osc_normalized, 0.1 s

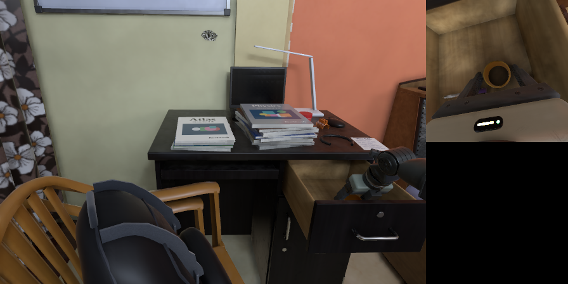R 799 143 33, 55 1 -84, 1 -100 0, 80. Camera 61 640 545, 93 -3 -38, -3 -100 1

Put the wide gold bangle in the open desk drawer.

[-0.001, -0.001, 0.067, 0.000, 0.000, 0.000, -0.45]
